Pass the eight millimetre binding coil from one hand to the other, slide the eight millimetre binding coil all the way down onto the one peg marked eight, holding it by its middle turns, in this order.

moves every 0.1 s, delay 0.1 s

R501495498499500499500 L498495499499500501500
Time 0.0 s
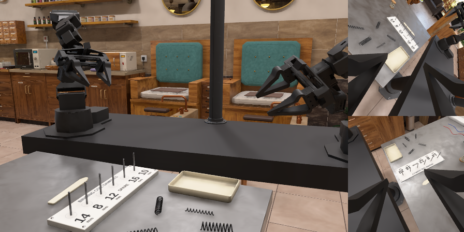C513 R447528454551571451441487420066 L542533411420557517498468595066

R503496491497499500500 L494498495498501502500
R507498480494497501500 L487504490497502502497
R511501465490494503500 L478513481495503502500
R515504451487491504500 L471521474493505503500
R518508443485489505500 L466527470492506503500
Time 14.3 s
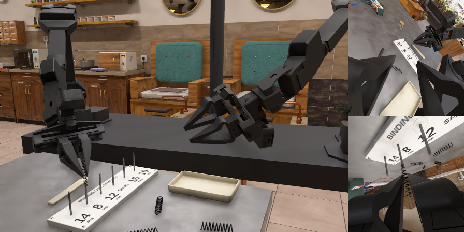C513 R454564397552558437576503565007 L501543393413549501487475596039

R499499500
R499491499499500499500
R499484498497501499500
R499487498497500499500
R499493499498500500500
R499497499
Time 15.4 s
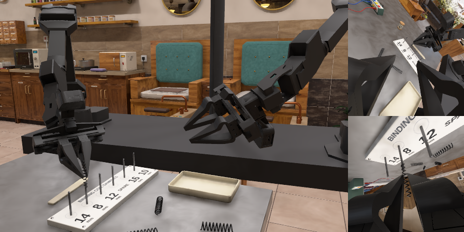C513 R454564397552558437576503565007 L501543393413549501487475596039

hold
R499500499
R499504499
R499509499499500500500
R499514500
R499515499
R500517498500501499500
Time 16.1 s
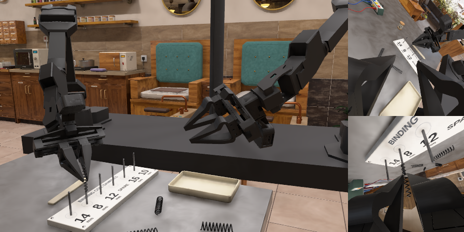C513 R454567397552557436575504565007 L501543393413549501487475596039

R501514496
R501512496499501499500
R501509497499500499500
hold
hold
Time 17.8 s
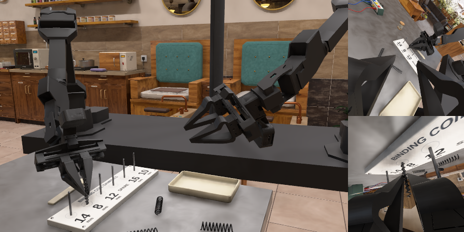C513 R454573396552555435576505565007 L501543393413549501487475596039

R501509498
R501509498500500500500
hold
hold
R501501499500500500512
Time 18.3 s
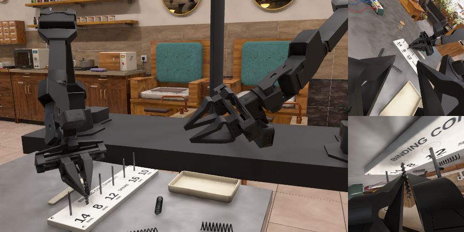C513 R455573396553554434576505565008 L501543393413549501487475596039

R500493499499500500500
R497478501497500499500
R492467506496500498500
R486457512
R481453517495501499507
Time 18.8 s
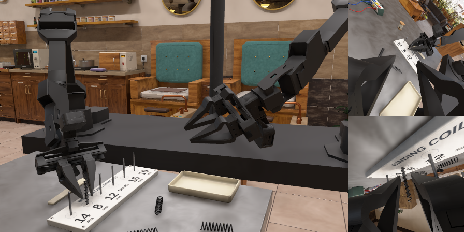C513 R453573398553555435576504565020 L501543393413549501487475596039

R479453521
R480454523496500500507
R482457521
R484461518497500500506
R488467514
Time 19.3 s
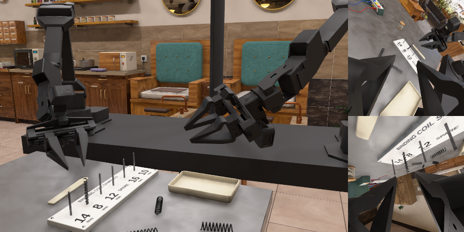C513 R446560407553553434576504564039 L501543393413549501487475596039

R491473510
R494479505
hold
hold
hold
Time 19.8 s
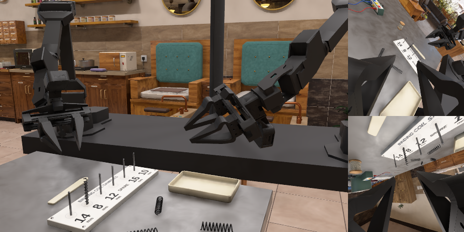C513 R443555410553554434576504565040 L501543393413549501487475596039

hold
hold
hold
hold
hold
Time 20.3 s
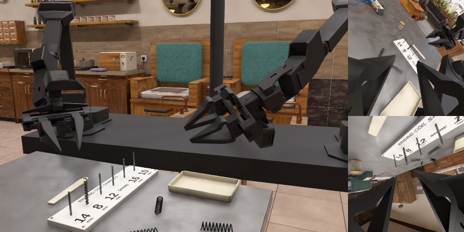C513 R443555411553554434576505565040 L501543393413549501487475596039

hold
hold
hold
hold
hold
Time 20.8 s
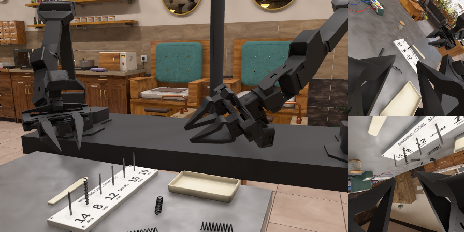C513 R443555411553554434576505565040 L501543393413549501487475596039

done
